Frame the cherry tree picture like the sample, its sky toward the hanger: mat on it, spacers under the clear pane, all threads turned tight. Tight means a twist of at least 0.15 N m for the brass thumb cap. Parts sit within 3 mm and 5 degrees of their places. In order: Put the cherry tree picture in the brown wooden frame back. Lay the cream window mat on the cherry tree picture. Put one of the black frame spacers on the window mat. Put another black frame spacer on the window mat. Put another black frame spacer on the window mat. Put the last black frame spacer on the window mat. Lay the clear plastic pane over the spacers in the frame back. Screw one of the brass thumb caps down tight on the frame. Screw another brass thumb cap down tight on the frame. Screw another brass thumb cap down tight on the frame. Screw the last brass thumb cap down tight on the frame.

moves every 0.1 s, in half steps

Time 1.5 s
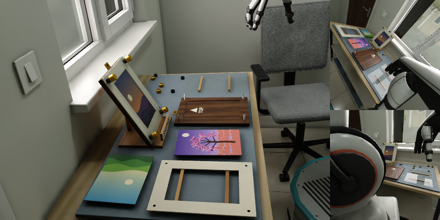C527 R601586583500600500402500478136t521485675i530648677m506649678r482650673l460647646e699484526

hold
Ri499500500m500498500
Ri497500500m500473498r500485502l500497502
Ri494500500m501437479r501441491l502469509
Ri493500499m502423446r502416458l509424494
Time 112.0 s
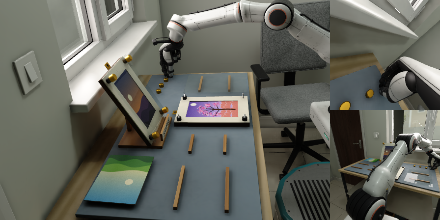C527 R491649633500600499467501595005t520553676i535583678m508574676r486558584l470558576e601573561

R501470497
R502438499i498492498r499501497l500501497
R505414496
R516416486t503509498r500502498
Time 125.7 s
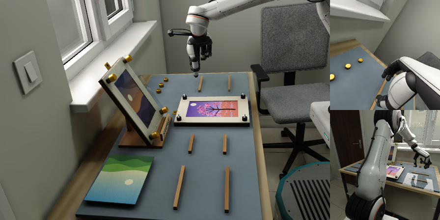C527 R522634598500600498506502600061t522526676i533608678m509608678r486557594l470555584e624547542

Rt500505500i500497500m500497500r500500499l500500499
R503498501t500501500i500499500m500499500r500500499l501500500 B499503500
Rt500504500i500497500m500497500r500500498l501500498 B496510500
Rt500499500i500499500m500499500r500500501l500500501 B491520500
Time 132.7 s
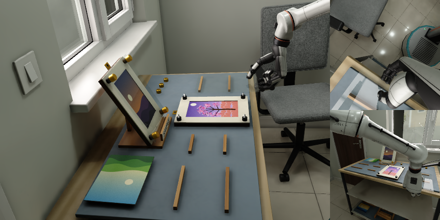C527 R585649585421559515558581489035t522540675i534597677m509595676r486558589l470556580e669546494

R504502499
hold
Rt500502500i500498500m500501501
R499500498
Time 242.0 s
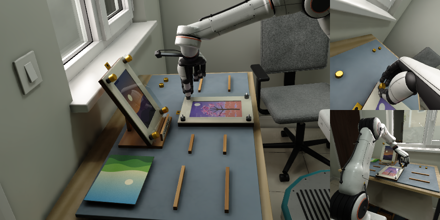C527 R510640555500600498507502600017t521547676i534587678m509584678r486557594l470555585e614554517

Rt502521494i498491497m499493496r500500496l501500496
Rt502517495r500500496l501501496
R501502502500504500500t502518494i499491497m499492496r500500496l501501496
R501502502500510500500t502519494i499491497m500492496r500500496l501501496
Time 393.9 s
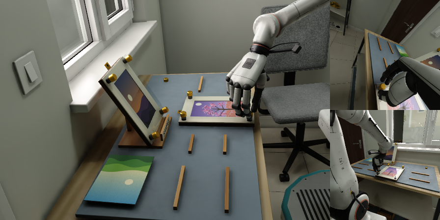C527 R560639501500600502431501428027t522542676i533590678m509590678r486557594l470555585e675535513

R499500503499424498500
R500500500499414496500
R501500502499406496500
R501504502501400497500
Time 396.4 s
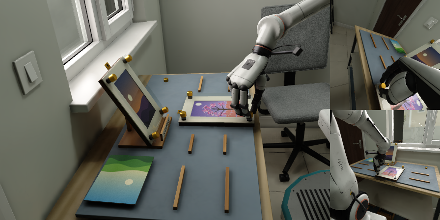C527 R560640501503600500414503450014t521548676i533585677m509582678r486559580l469559573e678535512

R502498499501548502500r499502499
R502498499501544502500
R502498499503538501500
R501498497503536501500
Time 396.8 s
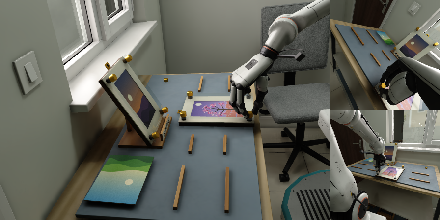C527 R560640501503600500402503479014t521549676i533585678m509582678r485561580l469559572e685536513

R501498497501536502500
R502498499501536502500
R499498498502536499500
R499498498502536499500
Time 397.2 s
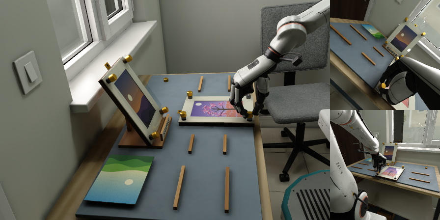C527 R560640501502600500400502507014t521548676i533585677m509582678r485561580l469559572e688536515

R499498498500538500500
R499498498500542500500
R499498498502548499500
R499498498502558499500
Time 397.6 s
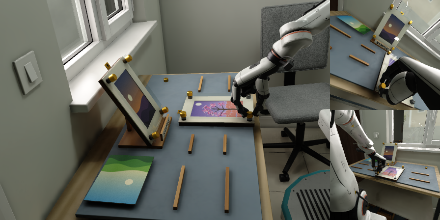C527 R560640501502600499408502540014t521549676i533585678m509583678r485561580l469559572e685536517

R499498498502570499500
R499498498502580499500
R497498499502592499500
R497498499500602500500
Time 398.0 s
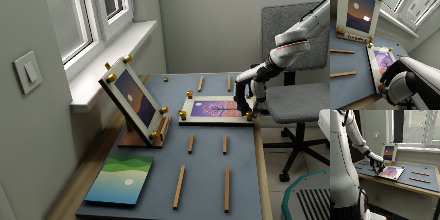C527 R560640501500600498451502587014t521548676i533585677m509582678r485561580l469559572e671534514

R497498499501604497500
R498498501501606497500
R498500501499606498500
R498498501499604498500
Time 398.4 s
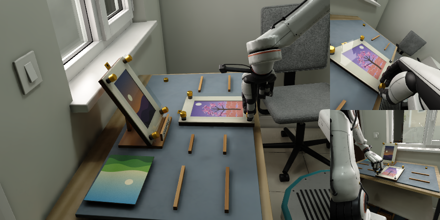C527 R560640501498600498528502596014t521548676i533585677m509582678r485561580l469559572e649537505

R499498503499606496500
R499500503499604496500
R499498503497606499500
R499498503497596499500
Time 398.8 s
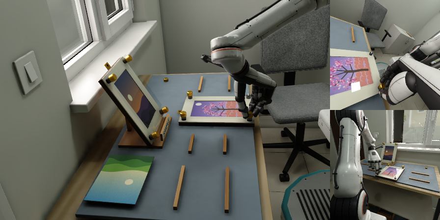C527 R560640501498600500588502548014t521548676i533585677m509582678r485561580l469559572e632543504

R499498503497556499500
hold
R501498504500502500500
R501498504500500500500
hold
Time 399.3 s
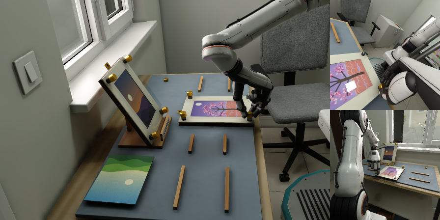C527 R560640501499600500594501533014t521549676i533585677m509582678r485561580l469559572e628545505

Rt502507498i500496499m500496498
Rt501502500i500499500m500499500
Rt500499500i500501500m500501500
Rt500499500i500502500m500502500
R501498502t500498500i500502500m500502500
Rt500498500i500503500m500502500
Rt500497500m500503500
Rt500499500i500501500
hold
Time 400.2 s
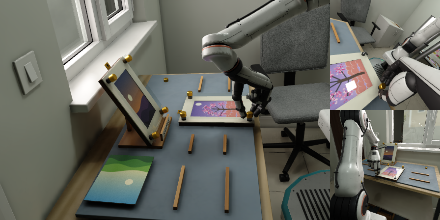C527 R559640501499600500594501533023t521544676i534589678m509587678r485561580l469559572e628545505

Rt501500500m500503500r501498505l499499502
R503498501500490500500t501499500i500501500l500497508
R504496501500452500500r501496506l500498505
R504492499500416500500r500498507l502497505
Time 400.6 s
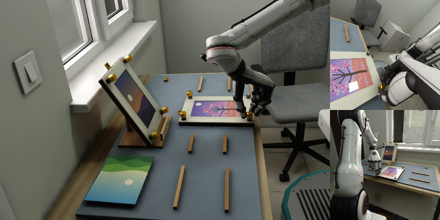C527 R560640501499600499584501555025t521544676i534589678m509590678r487557586l468556578e630544504

R504492499501398502500r499499506l502498504
R503494501501394502500r499501505
R503496501501394502500t500499500r500500503
R503496501501396502500r500500503l500501502
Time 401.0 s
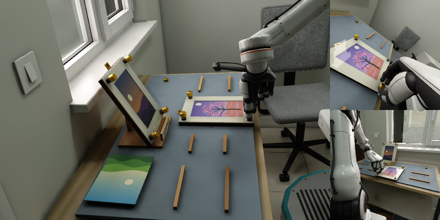C527 R560639501500600498519502598025t521543676i534590678m509590678r486557592l470554582e646538504

R503498501503398501500
R503498501501396502500l500501502
R503496501501396502500
R503496503501398502500
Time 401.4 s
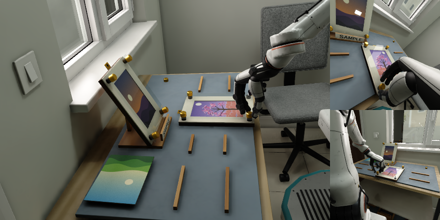C527 R560639501502600499444502583026t521543676i534590678m509590678r486557594l470555584e667534513

R503496501499406503500
R503496501499414503500
R503496501499426504500
R501498502499440504500
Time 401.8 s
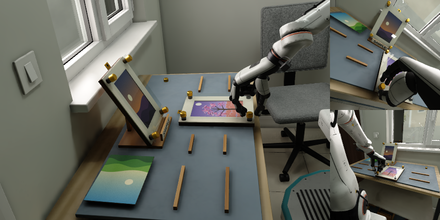C527 R560639501503600500407502536026t521543676i534590678m509590678r486557594l470555584e683536517

R501498502497448503500
R501498504498454501500
R499496504499460503500
R499498503499464503500
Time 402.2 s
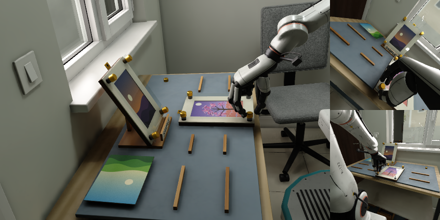C527 R560639501502600501400502503026t521543676i534590678m509590678r486557594l470555584e688536516

R501498502498464501500
R501498502498464501500
R499498503498464501500
R499500503498464501500
